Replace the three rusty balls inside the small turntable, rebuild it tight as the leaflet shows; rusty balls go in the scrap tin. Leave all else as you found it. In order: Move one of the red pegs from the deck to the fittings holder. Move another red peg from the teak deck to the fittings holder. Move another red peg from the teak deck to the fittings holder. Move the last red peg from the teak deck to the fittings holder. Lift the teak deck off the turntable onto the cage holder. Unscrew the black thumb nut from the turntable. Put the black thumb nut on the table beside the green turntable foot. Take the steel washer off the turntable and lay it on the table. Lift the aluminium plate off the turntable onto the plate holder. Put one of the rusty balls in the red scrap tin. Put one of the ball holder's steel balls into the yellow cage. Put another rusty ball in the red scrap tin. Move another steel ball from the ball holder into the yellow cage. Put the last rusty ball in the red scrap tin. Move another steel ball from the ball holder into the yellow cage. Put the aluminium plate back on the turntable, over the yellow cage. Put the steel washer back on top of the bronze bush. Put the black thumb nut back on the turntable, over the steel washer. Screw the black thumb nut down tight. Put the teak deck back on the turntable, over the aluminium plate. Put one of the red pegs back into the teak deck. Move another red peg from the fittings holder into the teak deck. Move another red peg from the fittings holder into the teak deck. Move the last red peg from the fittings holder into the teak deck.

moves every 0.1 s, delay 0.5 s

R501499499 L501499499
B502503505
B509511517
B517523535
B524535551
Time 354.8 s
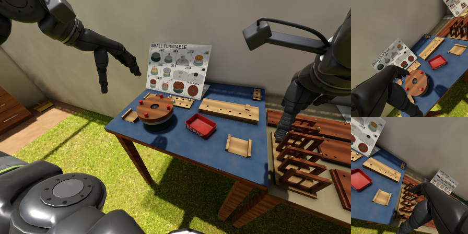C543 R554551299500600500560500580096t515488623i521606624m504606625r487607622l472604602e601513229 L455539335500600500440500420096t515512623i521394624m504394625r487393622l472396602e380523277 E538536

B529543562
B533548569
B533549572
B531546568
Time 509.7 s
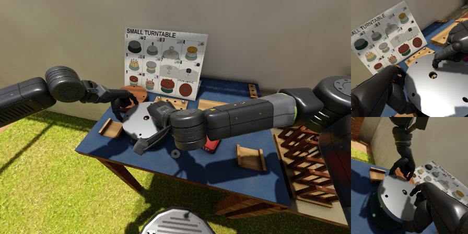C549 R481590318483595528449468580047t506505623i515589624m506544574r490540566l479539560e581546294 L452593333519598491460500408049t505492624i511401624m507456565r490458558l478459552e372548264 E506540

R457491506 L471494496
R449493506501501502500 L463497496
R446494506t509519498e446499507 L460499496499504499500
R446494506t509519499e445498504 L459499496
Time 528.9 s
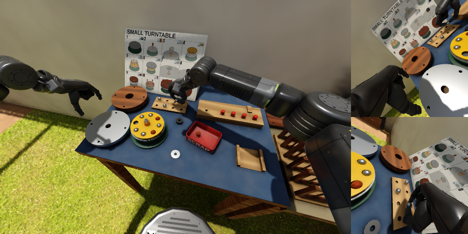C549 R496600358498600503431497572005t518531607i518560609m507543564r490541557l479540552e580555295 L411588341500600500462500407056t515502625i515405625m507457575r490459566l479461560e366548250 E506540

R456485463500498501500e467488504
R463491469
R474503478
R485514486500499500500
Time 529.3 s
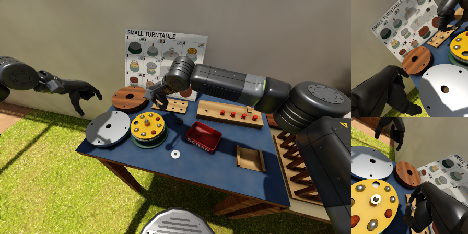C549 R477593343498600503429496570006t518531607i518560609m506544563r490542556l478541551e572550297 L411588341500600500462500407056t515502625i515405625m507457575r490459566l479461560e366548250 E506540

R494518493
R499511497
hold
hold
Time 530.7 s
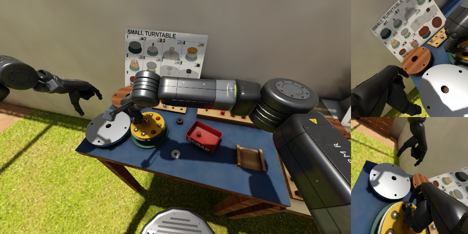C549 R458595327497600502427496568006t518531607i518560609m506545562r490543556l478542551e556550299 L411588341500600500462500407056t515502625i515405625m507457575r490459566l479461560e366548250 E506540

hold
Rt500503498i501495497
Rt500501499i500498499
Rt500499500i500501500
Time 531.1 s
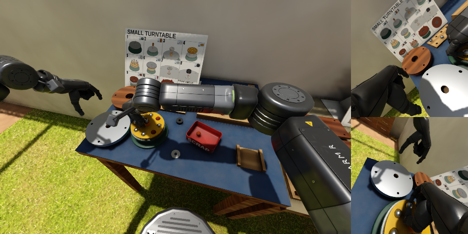C549 R458599327497600503426496568006t518531607i518560609m506545562r490543556l478542551e557552299 L411588341500600500462500407056t515502625i515405625m507457575r490459566l479461560e366548250 E506540

Rt500498500
R501499499t500497500i500502500
Rt499495500i499507500m500499505r500499502l500499501
Rt500497499i499506499m500499506r500498506l501498505
Rm500500506r500498504l500499504
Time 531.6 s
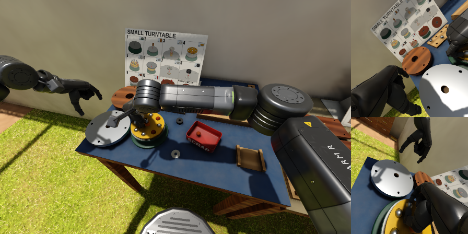C549 R458600327497600503427496568006t518531607i518560609m506545562r490543556l478542551e557552298 L411588341500600500462500407056t515502625i515405625m507457575r490459566l479461560e366548250 E506540

Rm500500506r500497504l501499506
Rm500499505r500499505
R501497499m500499504l501499504
R501487499r500501503l500500502
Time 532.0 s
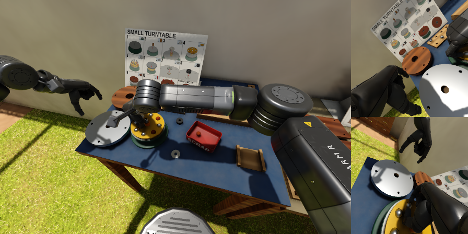C549 R458600327497600503427496568011t517528607i518563609m506545564r490543556l478542551e557552299 L411588341500600500462500407056t515502625i515405625m507457575r490459566l479461560e366548250 E506540

R501476499l500500501e499484500
R504465500501499500500r500500501
R509463501500495500500
R517475503500484500500
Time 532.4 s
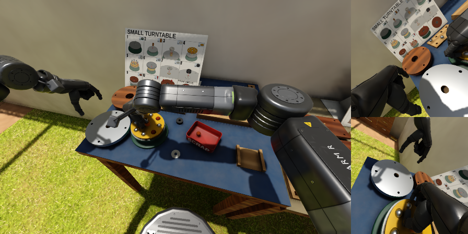C549 R458600327497600503427496568014t517526606i517567608m506544572r490539563l479539557e557552298 L411588341500600500462500407056t515502625i515405625m507457575r490459566l479461560e366548250 E506540

R525490506500473500500
R531503508500466500500
R533506508500464500500
R532507507500464500500
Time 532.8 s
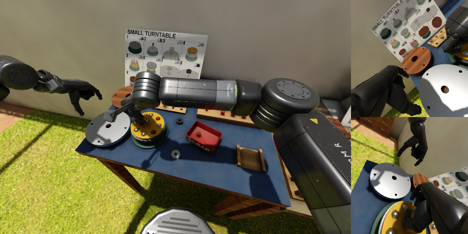C549 R458593327497600503426496568014t518526606i517567608m506543574r490540565l478539559e557548298 L411588341500600500462500407056t515502625i515405625m507457575r490459566l479461560e367548250 E506540

R530506506500466500500
R523509505500475501500
R516511503500484500500
R508509501
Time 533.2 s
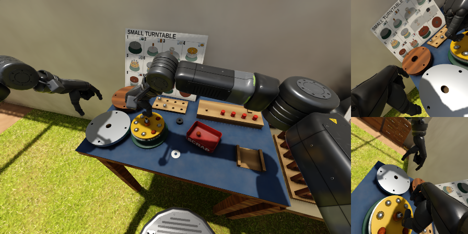C549 R466588329497600502410496543014t518526606i517567608m506543574r490540566l478539559e566549298 L411588341500600500462500407056t515502625i515405625m507457575r490459566l479461560e366548250 E506540

hold
hold
R501499499500500500500
hold
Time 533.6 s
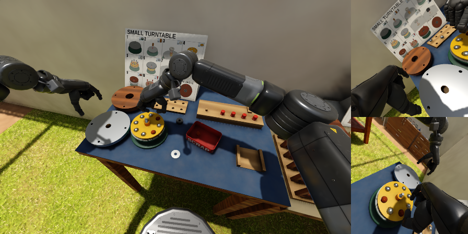C549 R477591332496600500400496503014t518526606i517567608m506543574r490540566l478539559e570556297 L411588341500600500462500407056t515502625i515405625m507457575r490459566l479461560e366548250 E506540

R501499499
hold
hold
R501506498
R502512498
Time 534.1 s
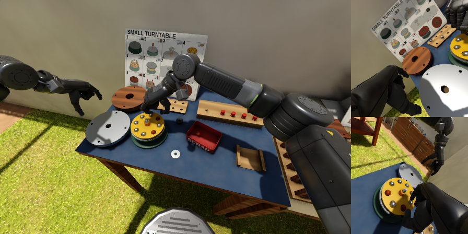C549 R479593332496600500400496496014t518526606i517567608m506543574r490540566l478539559e570558297 L411588341500600500462500407056t515502625i515405625m507457575r490459566l479461560e366548250 E506540

R502516498
R501512499
R501511498e500503500
R501509498
R501506499
hold
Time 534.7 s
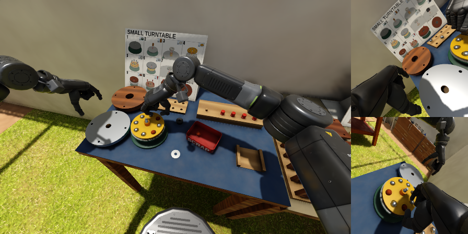C549 R479596332496600500400496496014t518526606i517567608m506543574r490540566l478539559e571560297 L411588341500600500462500407056t515502625i515405625m507457575r490459566l479461560e366548250 E506540

hold
hold
hold
Rt500505500i501495500
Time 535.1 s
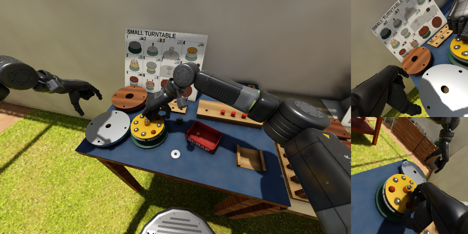C549 R479600332496600500400496496014t518526606i517567608m506543574r490540566l478539559e571562296 L411588341500600500462500407056t515502625i515405625m507457575r490459566l479461560e366548250 E506540

hold
hold
Ri500496500
Rt500497500i500496501
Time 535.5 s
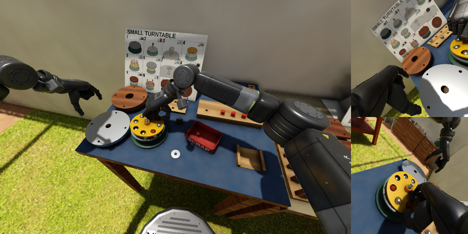C549 R479601332496600500400496496014t518526606i517567607m506543574r490540566l478539559e571562296 L411588341500600500462500407056t515502625i515405625m507457575r490459566l479461560e366548250 E506540

Ri500496501
Rt500499500i500501500
Rt500504499i500499499m500500499r500500499l500500499
Rt501507498i501496498m500500497r500500497l501500497
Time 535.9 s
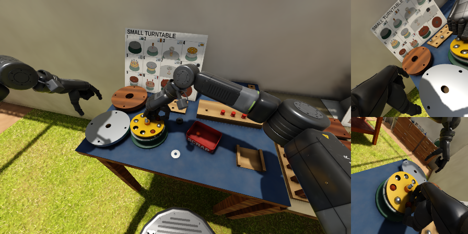C549 R479601332496600500400496496007t518531606i518562607m506543574r490540566l478539559e571562296 L411588341500600500462500407056t515502625i515405625m507457575r490459566l479461560e366548250 E506540

hold
R501498499t500505498m500500497r500500497l501501497
R500495499m500500497r500500497l501500498
R500492499m500500497l500500498
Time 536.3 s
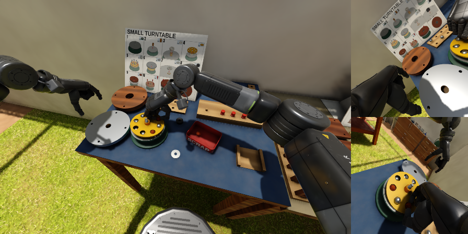C549 R479601332496600500400496496007t517529606i518559607m507543574r490540566l478539559e571562296 L411588341500600500462500407056t515502625i515405625m507457575r490459566l479461560e366548250 E506540

R500490499i501494497m500500497r500500497l500500498
R502488498
R504486498m500500497r500501497l500501498
R513487496
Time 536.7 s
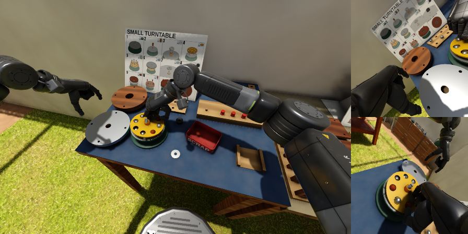C549 R479601332496600500400496496005t518531607i518560608m507543570r490540562l479540556e571562296 L411588341500600500462500407056t515502625i515405625m507457575r490459566l479461560e366548250 E506540

R525494492
R540501487500500499500m500501498r500501499l500501498
R551506484500501499500e546503484
R558506482500501498500
